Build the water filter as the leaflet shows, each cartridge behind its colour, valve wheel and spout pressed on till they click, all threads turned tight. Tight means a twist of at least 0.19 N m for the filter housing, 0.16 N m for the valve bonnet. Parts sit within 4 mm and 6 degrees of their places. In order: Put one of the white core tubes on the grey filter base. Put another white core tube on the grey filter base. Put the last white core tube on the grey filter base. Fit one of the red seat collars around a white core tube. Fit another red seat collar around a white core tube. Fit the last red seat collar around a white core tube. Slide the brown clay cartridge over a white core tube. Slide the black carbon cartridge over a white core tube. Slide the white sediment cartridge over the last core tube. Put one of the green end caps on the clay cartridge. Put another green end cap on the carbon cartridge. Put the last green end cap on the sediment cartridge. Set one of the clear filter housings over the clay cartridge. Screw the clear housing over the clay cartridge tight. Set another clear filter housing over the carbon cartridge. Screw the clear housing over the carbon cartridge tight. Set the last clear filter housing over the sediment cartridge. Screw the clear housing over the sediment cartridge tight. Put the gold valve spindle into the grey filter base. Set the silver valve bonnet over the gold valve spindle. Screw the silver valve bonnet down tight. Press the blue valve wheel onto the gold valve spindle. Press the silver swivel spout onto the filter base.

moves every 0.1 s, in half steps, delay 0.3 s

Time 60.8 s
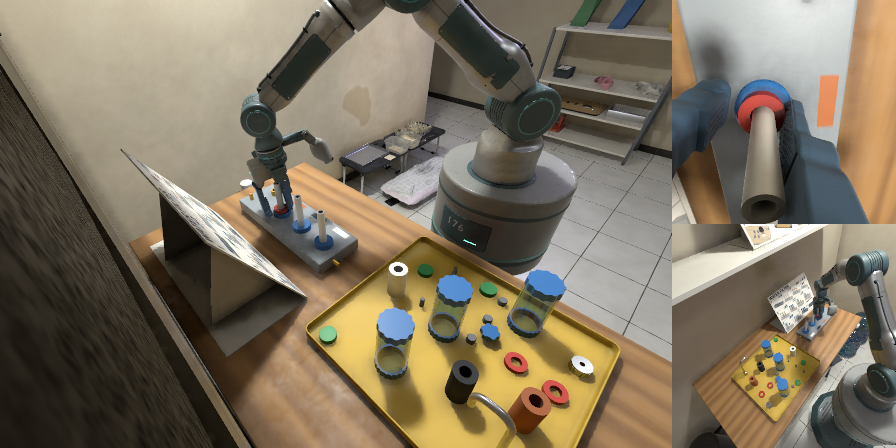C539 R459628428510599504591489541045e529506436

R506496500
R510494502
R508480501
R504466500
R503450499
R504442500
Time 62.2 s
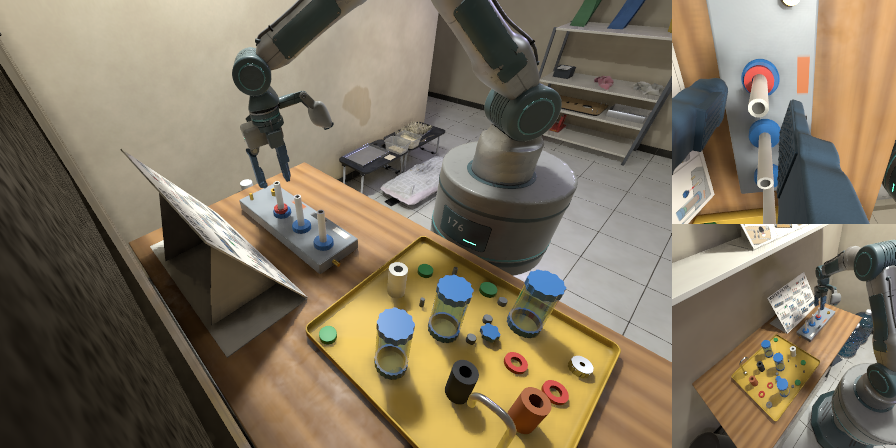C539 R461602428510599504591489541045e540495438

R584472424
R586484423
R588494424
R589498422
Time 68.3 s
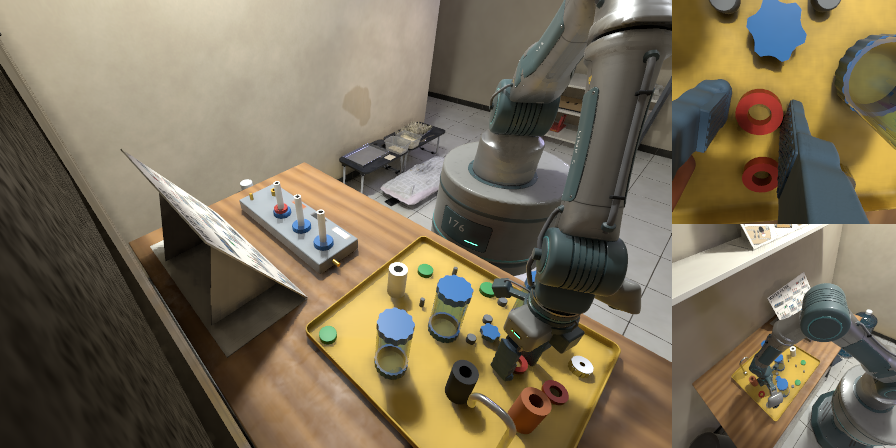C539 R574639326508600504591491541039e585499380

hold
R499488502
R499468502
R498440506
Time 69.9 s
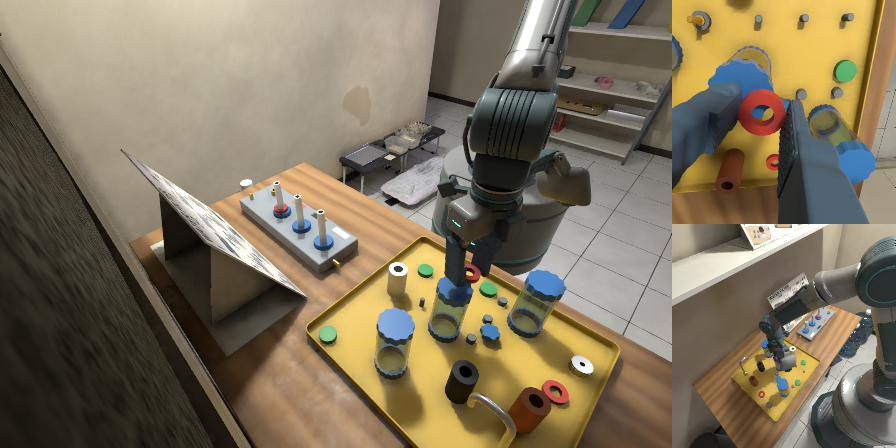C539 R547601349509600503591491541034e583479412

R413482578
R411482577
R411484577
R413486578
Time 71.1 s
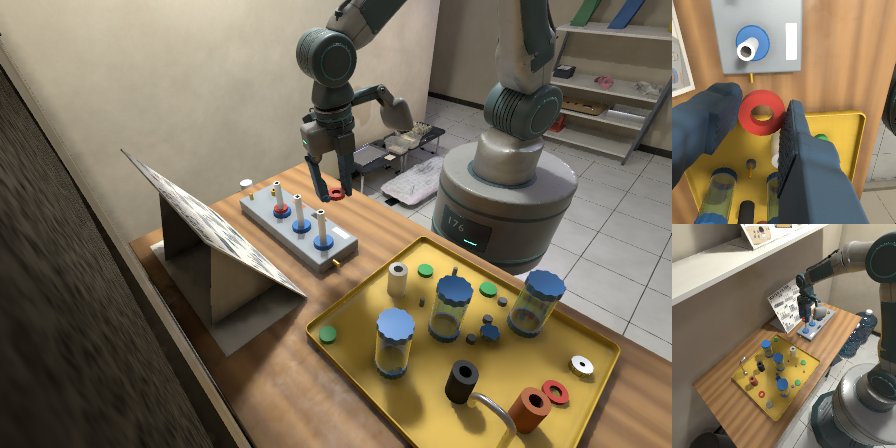C539 R493593396508600503591491541034e563481429

R435540557
R456548538
R479542519
R495526507
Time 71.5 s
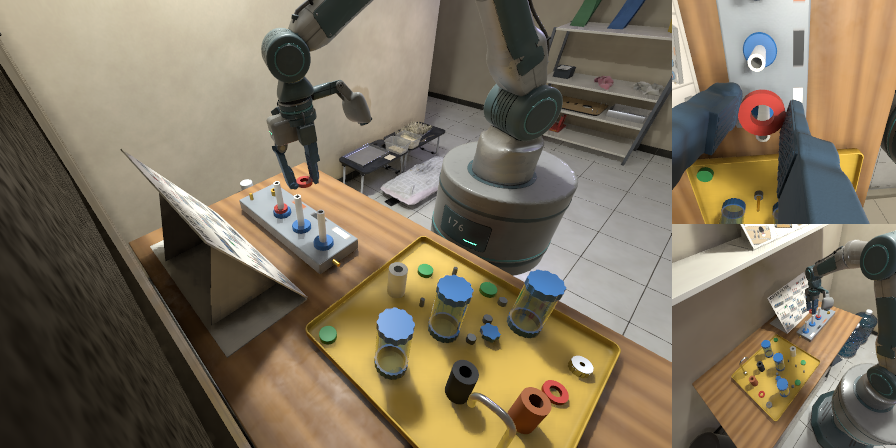C539 R476597410509600503591491541034e552487432

R502510501
hold
hold
hold
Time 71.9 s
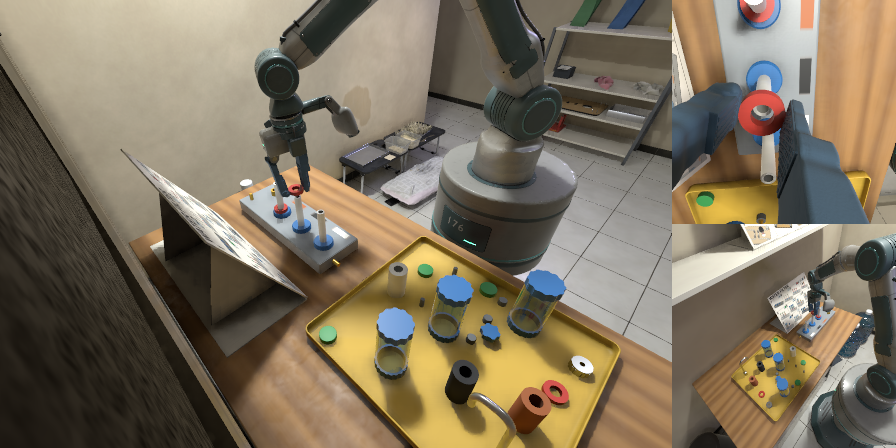C539 R474604413508600503591492541034e548489432

hold
hold
R505498498
hold
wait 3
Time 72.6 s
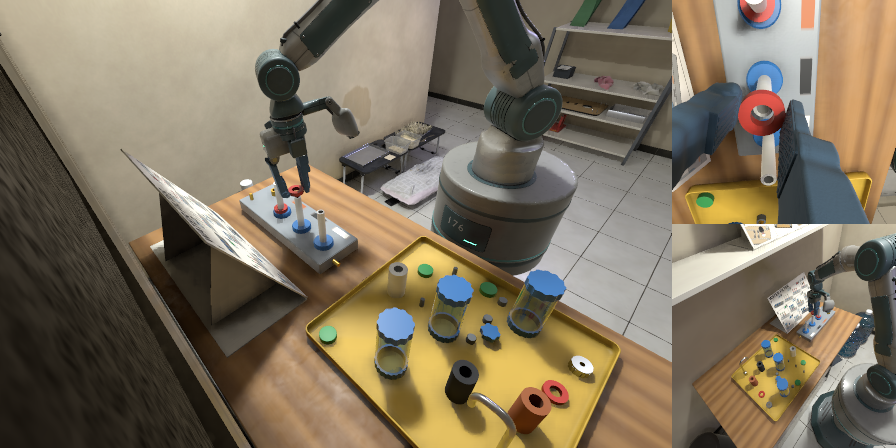C539 R474604413508600503591492541034e548489432

R503500499
R503504499501500498500
R505506498
R503506499
R503506499
R503506499
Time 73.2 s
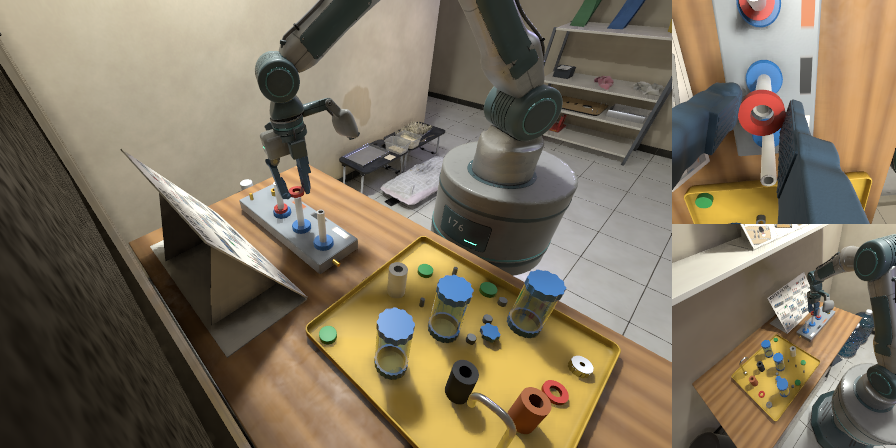C539 R474605413509600504591490541034e547490432

R504506500
R504506500
hold
hold
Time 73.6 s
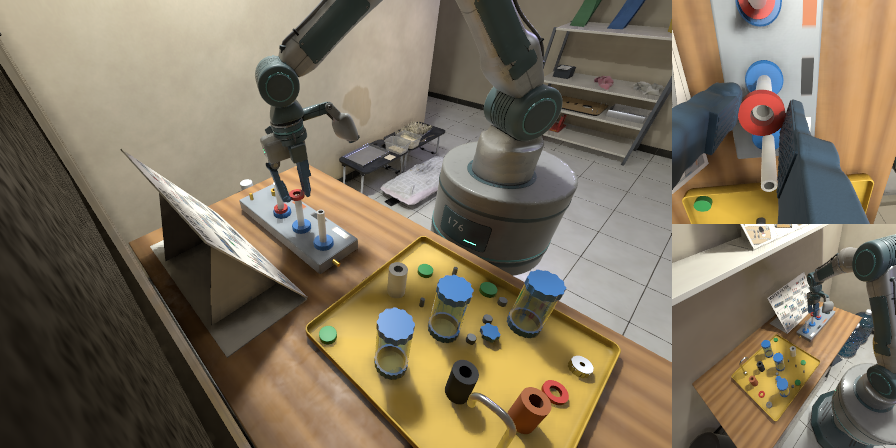C539 R474607412509600504591491541034e546491431

hold
R502514501
R502536501
R502560501
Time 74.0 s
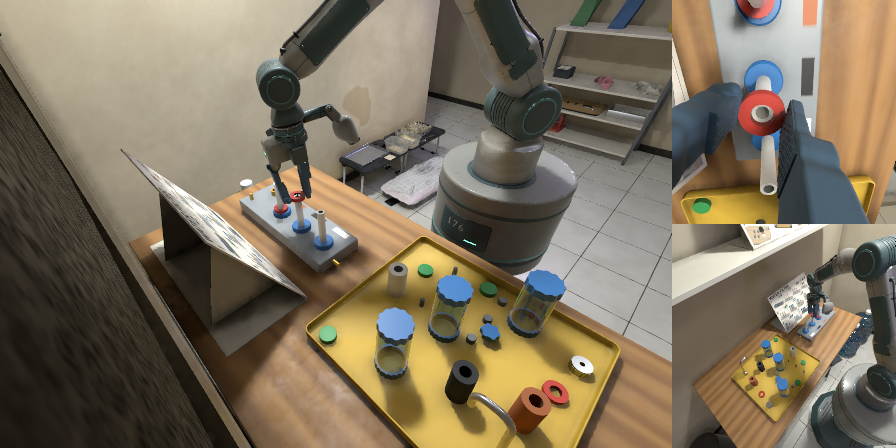C539 R474607412509600504591490541034e546491431

R503570499
R503566499
R503550499
R503530499
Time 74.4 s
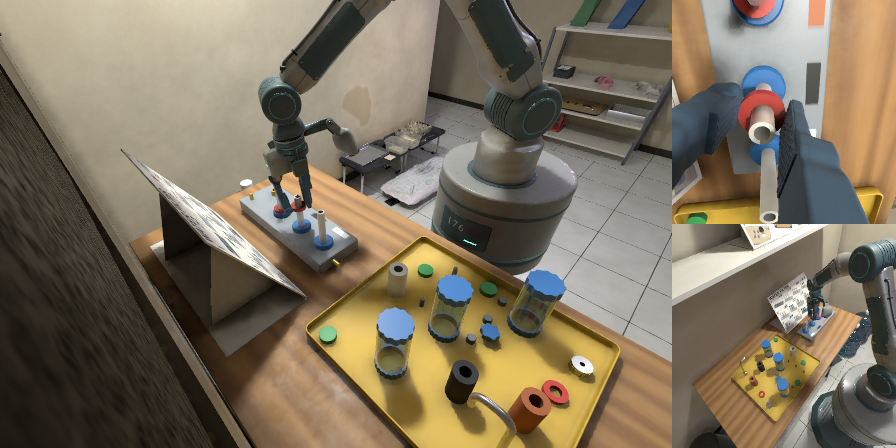C539 R474619413509600504591490541034e541495430

R504518502
hold
R502500501
hold
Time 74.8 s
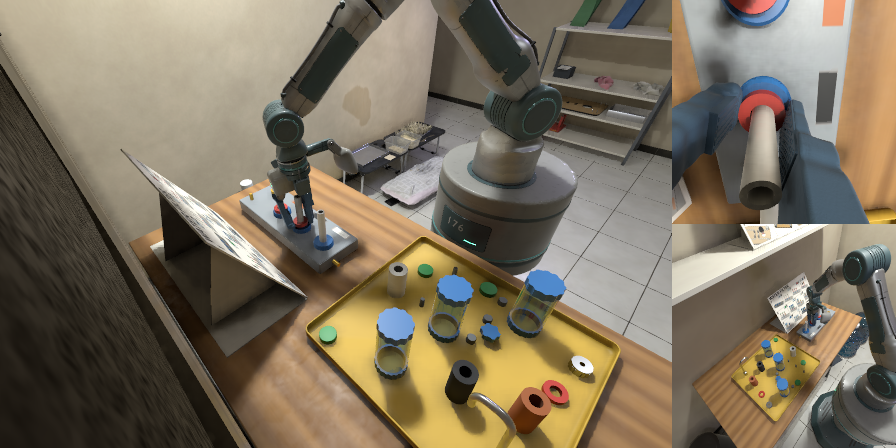C539 R474627412509600504591490541034e537499429

hold
R503496499500500500510
hold
hold
hold
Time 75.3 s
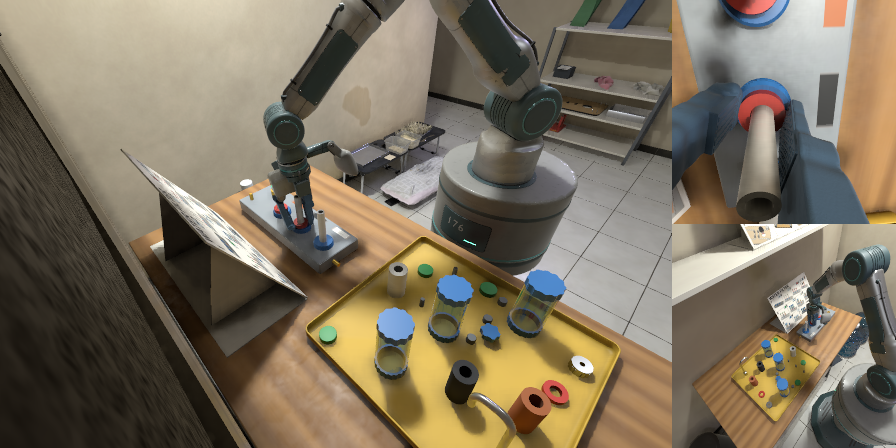C539 R474627413509600504591490541035e537499429

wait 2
R506498502
R507496503
R507482503
R504466500
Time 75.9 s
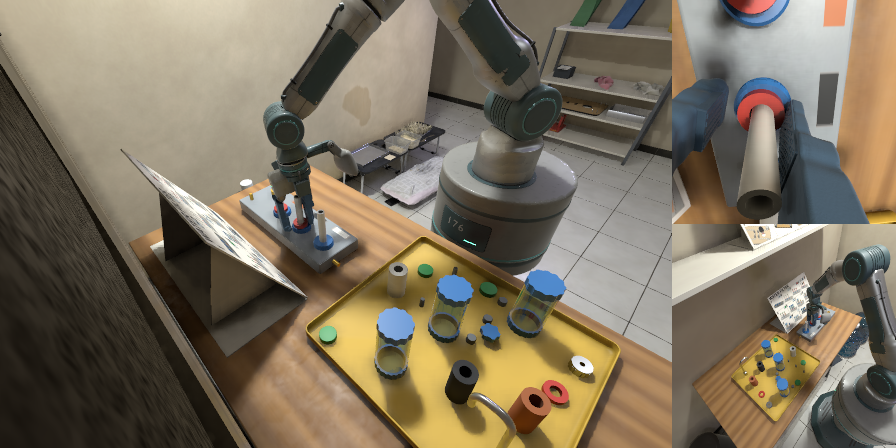C539 R474627413509600504591490541044e537499429

R504448500
R504440500
R502434501
R502436501
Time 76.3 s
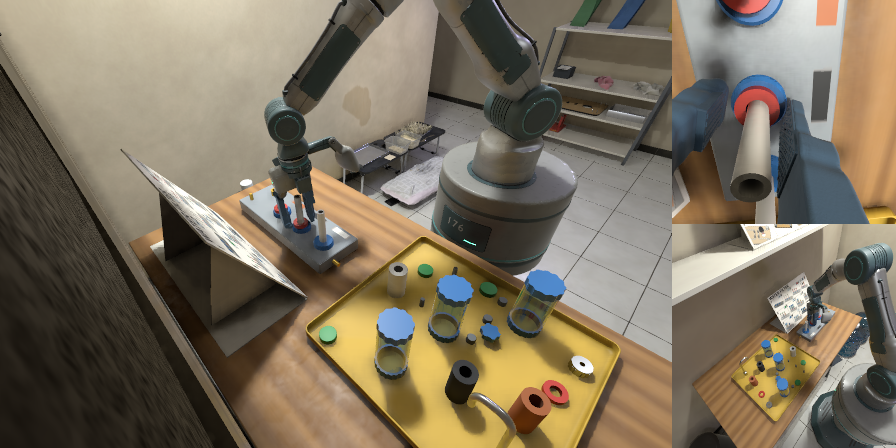C539 R475623413509600504591491541044e540496430

R502436501
R505436498
R520432484
R537432468
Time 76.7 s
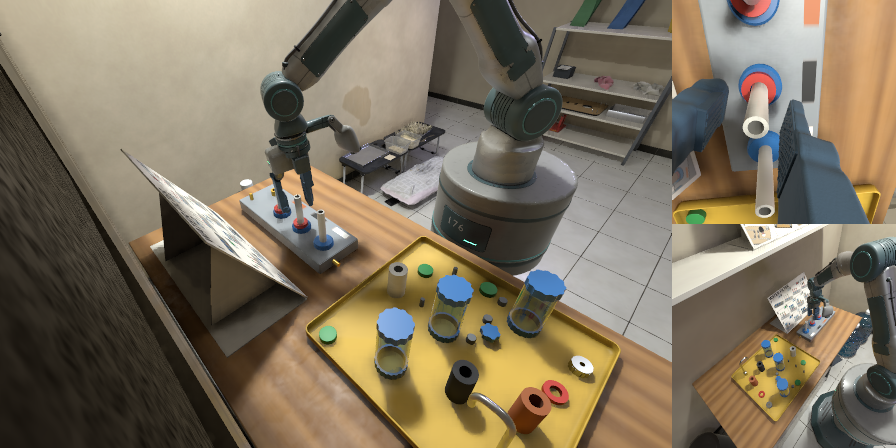C539 R475610413509600504591491541044e546491431

R561446447
R576466432
R586482423
R589492422
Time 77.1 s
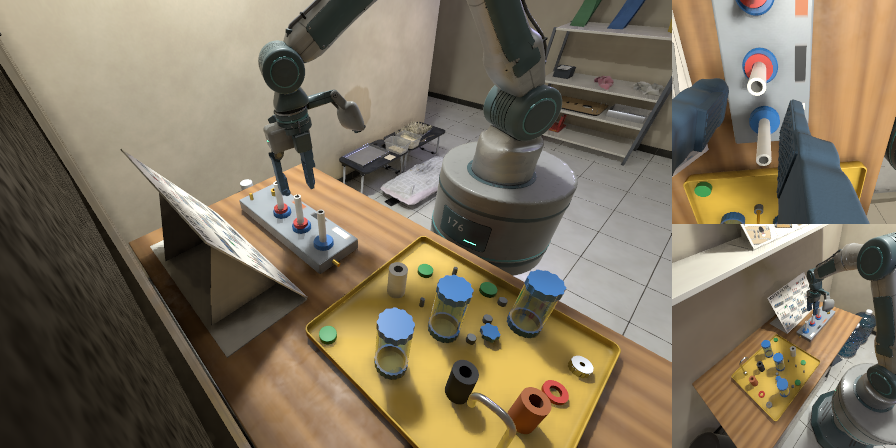C539 R479597409508600504591491541044e555485431

R590500421
R590504421
R590506421
R590508421498500499500
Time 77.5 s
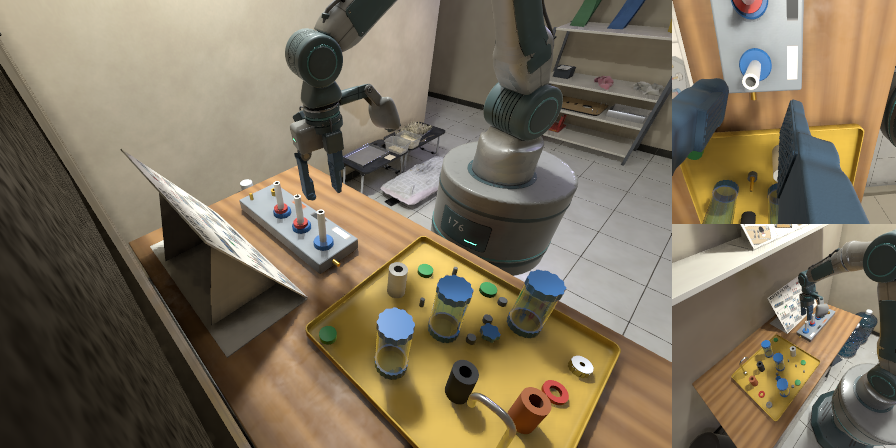C539 R497594393508600504591491541044e566480427

R590510421
R587512422
R587514422
R587516422
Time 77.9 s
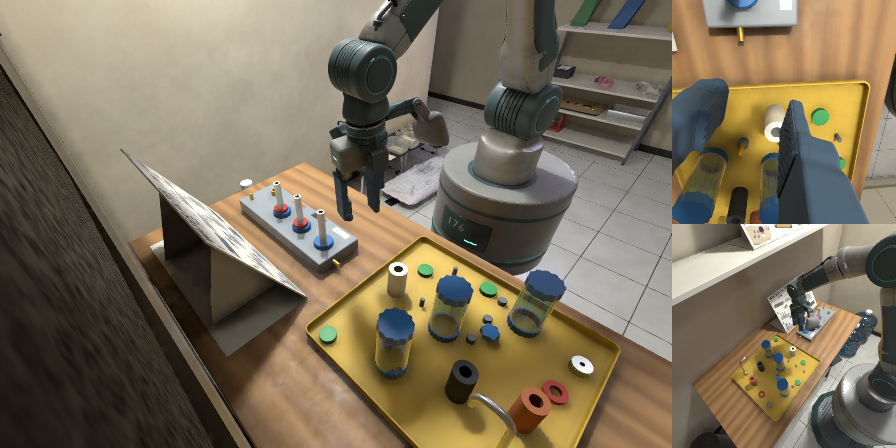C539 R515596377508600505591491541044e574479422

R587518422
R587518422
R589520423
R587520422
